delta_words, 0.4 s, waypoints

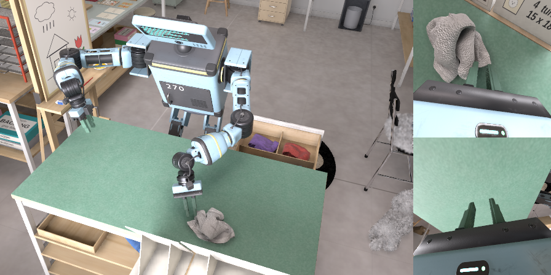R -491 1078 1392, 26 96 -7, 30 -1 95, 32. L -17 1175 990, 18 85 -50, -98 17 -6, 19. Base. Camera 2019, 2 63 78, 100 -4 0

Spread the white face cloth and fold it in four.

R right 0 L left 4 up 22 near 1 tipaway 12 cw 3 tipleft 5 open 18
